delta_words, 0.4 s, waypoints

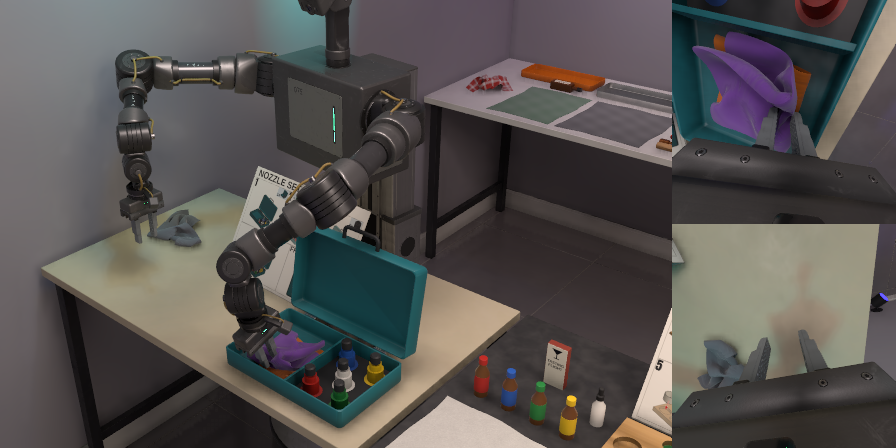R -540 1108 2030, 0 100 0, -66 0 -75, 40. L -176 1190 1577, 18 96 21, -63 28 -72, 19. Base. Camera 1230, -1 47 88, 100 2 0

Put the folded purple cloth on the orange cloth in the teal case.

R right 0 L left 3 near 4 tipnear 6 tipleft 5 open 2 B500500500
